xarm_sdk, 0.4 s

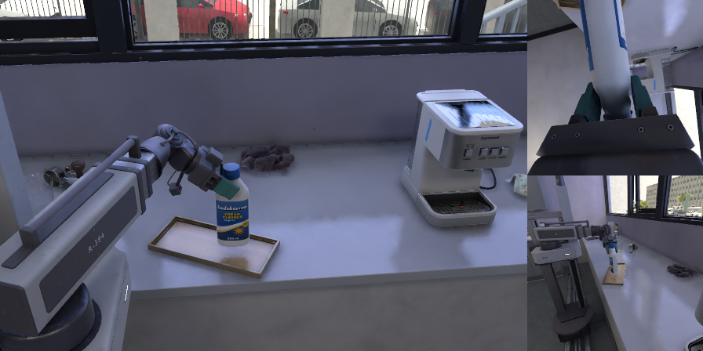R 364 411 205, 78 -5 -62, 6 100 0, 45. Camera 322 -609 828, 10 86 -51, 99 -11 1
arm.set_servo_cartesian([364.0, 411.0, 204.8, -179.8, 51.7, 176.5])
arm.set_gripper_position(411)

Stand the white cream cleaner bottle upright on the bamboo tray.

arm.set_servo_cartesian([363.6, 410.7, 184.0, -179.8, 51.7, 176.5])
arm.set_gripper_position(339)
